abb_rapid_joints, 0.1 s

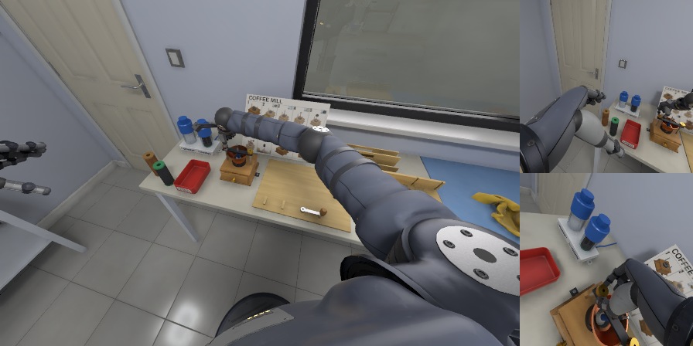R joints 75 18 -80 55 46 -61 54, 745 -138 160, 0 0 -100, 99 -15 0, 13, tips 17 28 124, 15 66 126, 7 45 70, -10 42 61, -21 41 56. L joints 21 55 9 115 79 -62 39, 542 296 401, 28 -70 -65, -95 -12 -28, 96, tips 15 12 123, 21 -106 124, 4 -106 125, -13 -107 122, -28 -104 102. Torso joints 783. Base. Head -24 49. Camera 122 -32 672, 60 -27 -75, -41 -91 0
T_ROB_R: MoveAbsJ [74.7,17.5,-79.9,54.9,45.7,-61.4,53.7], vmax, fine, tool0;
T_ROB_R: g_MoveTo 12.8;
T_ROB_R: Set_thumb [17.3,27.9,124.2];
T_ROB_R: Set_index [15.3,66.3,126.1];
T_ROB_R: Set_middle [6.9,45.2,69.5];
T_ROB_R: Set_ring [-9.8,42.0,61.4];
T_ROB_R: Set_little [-21.1,40.8,55.7];
T_ROB_L: MoveAbsJ [20.8,54.6,8.5,114.6,78.9,-61.8,38.9], vmax, fine, tool0;
T_ROB_L: g_MoveTo 96.0;
T_ROB_L: Set_thumb [15.0,12.0,123.1];
T_ROB_L: Set_index [21.1,-105.6,124.2];
T_ROB_L: Set_middle [4.0,-106.2,125.3];
T_ROB_L: Set_ring [-12.6,-106.9,121.5];
T_ROB_L: Set_little [-28.1,-104.4,102.2];
Set_torso [783.3];
Set_base [0.0,0.0,0.0];
Set_head [-23.9,48.9];

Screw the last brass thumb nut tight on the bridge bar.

T_ROB_R: g_MoveTo 17.2;
T_ROB_R: Set_thumb [11.2,25.4,123.7];
T_ROB_R: Set_index [19.8,68.3,125.6];
T_ROB_R: Set_middle [6.9,45.1,69.2];
T_ROB_R: Set_little [-21.1,40.8,55.4];
Set_base [0.1,0.0,0.0];
